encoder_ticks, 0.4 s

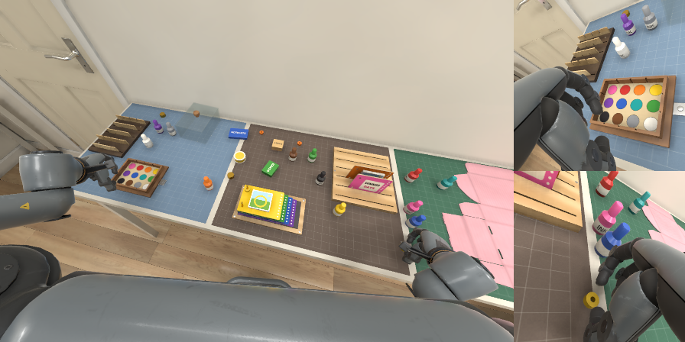R joints -54 44 0 130 -3 -50 71, 286 -448 16, 1 1 -100, 77 -64 0, 15, tips 17 24 107, 26 68 109, 6 44 75, -13 40 66. L joints 57 122 -106 135 18 -36 106, 403 465 132, -1 -1 -100, -85 -53 1, 15, tips 18 -24 107, 26 -68 109, 6 -44 75, -13 -40 66. Torso joints 697. Base. Head 4 56. Camera 121 5 640, 56 4 -83, 7 -100 0
1435,2548,2052,3524,2009,1483,2857,15,17,24,107,26,68,109,6,44,75,-13,40,66,2697,3431,839,3578,2254,1633,3257,15,18,-24,107,26,-68,109,6,-44,75,-13,-40,66,697,0,0,2048,2092,2685

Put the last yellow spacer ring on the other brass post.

1458,2528,2028,3481,1985,1504,2858,15,17,24,107,26,68,109,6,44,75,-13,40,66,2698,3430,840,3578,2255,1631,3256,16,18,-24,107,26,-68,109,6,-44,75,-13,-40,66,697,0,0,2048,2092,2684
